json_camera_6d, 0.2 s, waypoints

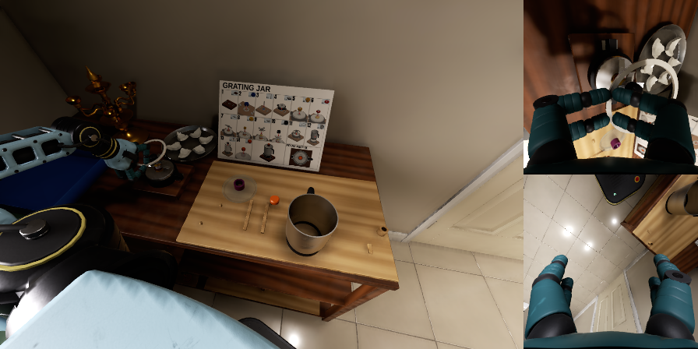R 421 73 119, 0 66 75, -48 -66 58, 112, tips 19 -66 131, 19 66 131, -19 66 131, -19 -66 131. L -381 -28 669, 11 28 95, 22 -94 25, 1, tips 19 9 108, 19 -8 107, -19 -9 107, -19 10 109. Base. Head 33 49. Camera 618, 0 -66 -75
{"right": {"position": [0.421, 0.073, 0.119], "rotation": [-0.879, 0.361, -0.311, -0.476, -0.662, 0.579], "gripper": 0.112, "thumb": [0.019, -0.066, 0.131], "index": [0.019, 0.066, 0.131], "middle": [-0.019, 0.066, 0.131], "ring": [-0.019, -0.066, 0.131]}, "left": {"position": [-0.381, -0.028, 0.669], "rotation": [-0.969, -0.186, 0.165, 0.223, -0.943, 0.249], "gripper": 0.001, "thumb": [0.019, 0.009, 0.108], "index": [0.019, -0.008, 0.107], "middle": [-0.019, -0.009, 0.107], "ring": [-0.019, 0.010, 0.109]}, "base": [0.000, 0.000, 0.000], "head": [0.573, 0.851]}

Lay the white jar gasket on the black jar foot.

{"right": {"position": [0.421, 0.072, 0.119], "rotation": [-0.879, 0.360, -0.312, -0.476, -0.662, 0.579], "gripper": 0.112, "thumb": [0.019, -0.066, 0.131], "index": [0.019, 0.066, 0.131], "middle": [-0.019, 0.066, 0.131], "ring": [-0.019, -0.066, 0.131]}, "left": {"position": [-0.382, -0.007, 0.691], "rotation": [-0.969, -0.186, 0.164, 0.223, -0.942, 0.249], "gripper": 0.000, "thumb": [0.019, 0.007, 0.108], "index": [0.019, -0.007, 0.106], "middle": [-0.019, -0.006, 0.105], "ring": [-0.019, 0.007, 0.106]}, "base": [0.000, 0.000, 0.000], "head": [0.572, 0.851]}
